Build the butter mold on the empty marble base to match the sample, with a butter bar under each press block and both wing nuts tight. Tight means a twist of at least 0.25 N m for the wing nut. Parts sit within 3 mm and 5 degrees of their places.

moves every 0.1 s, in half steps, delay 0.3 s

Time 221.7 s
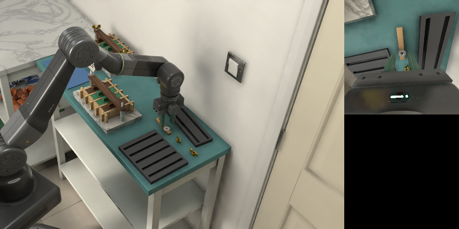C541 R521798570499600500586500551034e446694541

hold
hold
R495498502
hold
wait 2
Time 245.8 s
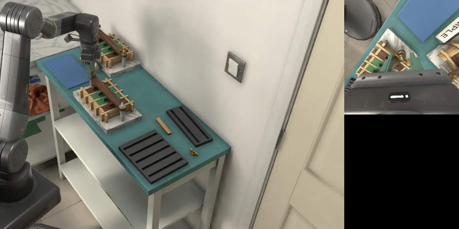C541 R439783626500600500509500600040e400681554

hold
R501498498500502500500
R501498498500534500500
R501498498502576501500
R501498498502596501500
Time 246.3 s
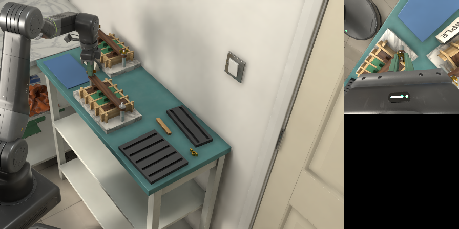C541 R439783626500600500509500600015e400681554

R502498496500600500500
R502498496500602500500
R500498496500602500500
R500498496500600500500
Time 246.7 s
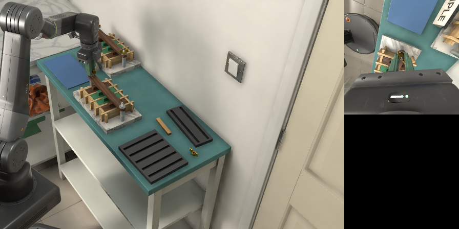C541 R439783626500600500553500585015e401681553

R500498496500600500500
R500498496500602500500
R500498496500602500500
R500498496500602500500
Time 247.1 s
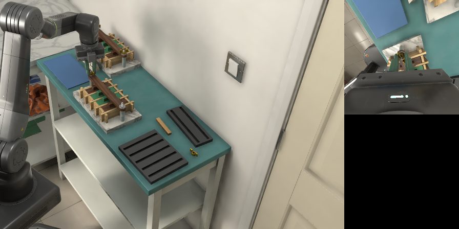C541 R439783626500600500599500516015e401681553

R500498496500600500500
R499498497500568500500
R499498497500528500500
hold
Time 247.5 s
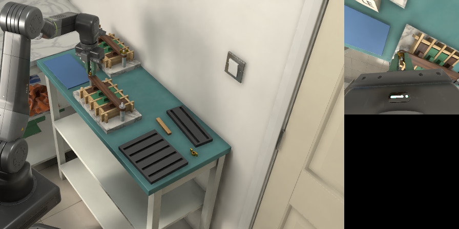C541 R439783626500600500582500443015e400681553

R499498497500506500500
hold
R499498497500504500514
hold
hold
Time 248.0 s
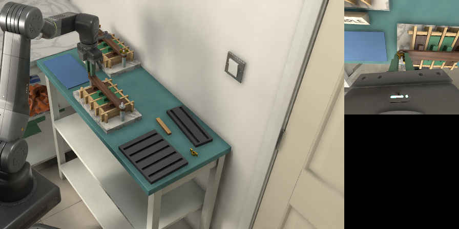C541 R439783626500600500570500428016e400681553

hold
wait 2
R501498498500502500500
R501484498
R502468496
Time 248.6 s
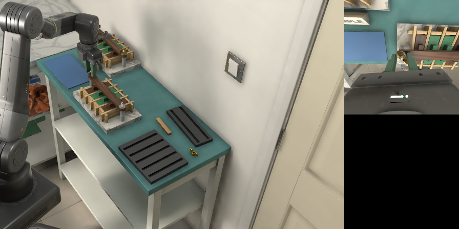C541 R439783626500600500569500428030e400681553

R518460483500492500500
R538464466500484500500
R560482449500474500500
R575502438500468500500
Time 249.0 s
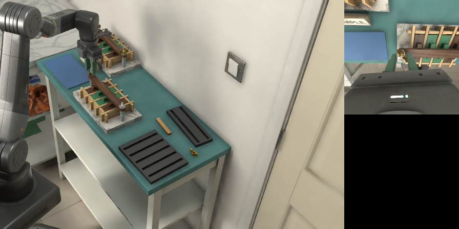C541 R441777625500600500570500429030e400680551

R581512434500466500500
R579514433500464500500
R579514433500464500500
R579514433498464499500
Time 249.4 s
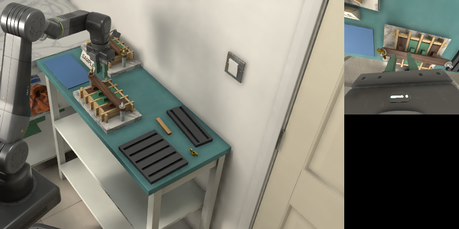C541 R454776614500600500582500443030e404678546

R579514433499464497500
R579514433501466498500
R579516433500466500500
R579518433498464499500
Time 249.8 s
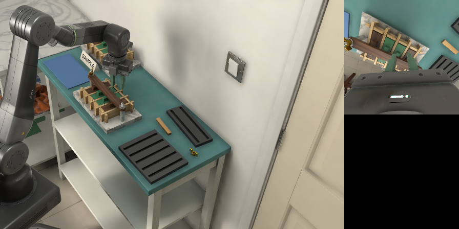C541 R474780598500600500596500471030e414679542

R579518433499464497500
R579516435501466498500
R579516435500466500500
R579518435498464499500
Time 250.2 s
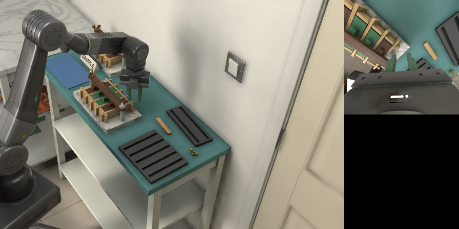C541 R491784584500600500600500498030e423681539

R579518435501464498500
R577518434501466498500
R578518433498466499500
R579518435498464499500
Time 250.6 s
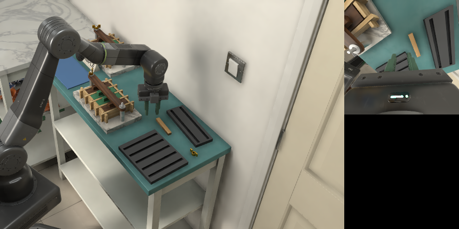C541 R509788570500600500597500524030e435685537

R579518435501464498500
R577516434501466498500
R570516440500468500500
R563514448500472500500
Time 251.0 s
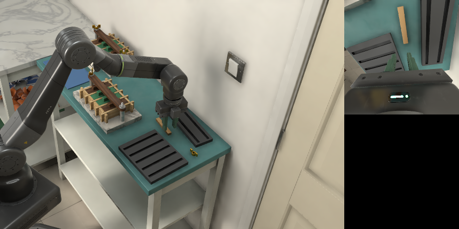C541 R525792557500600500589500546030e444690534

R552510457499476497500
R540508467499482497500
R524504478501488498500
R514502486500492500500
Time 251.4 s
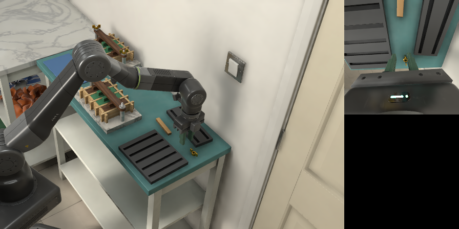C541 R541796543500600500574500567030e458700529

R505500493
R501500498
hold
hold
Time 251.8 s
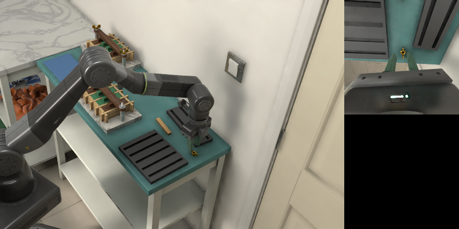C541 R546797540500600500570500572030e461702528

hold
hold
R496498500
R495496502
R495496502
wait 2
R503510499501506498500
